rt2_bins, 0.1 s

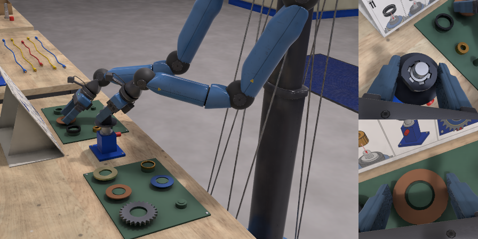R 606 -494 32, 69 -15 -71, -21 -98 0, 78. L 545 -195 144, 44 -55 -71, -78 -62 -1, 52. Base. Camera 1062 1208 782, -46 -79 -40, -87 49 3

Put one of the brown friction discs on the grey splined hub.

0 128 128 128 128 128 128 143 128 128 128 128 128 128 88 128 128 128
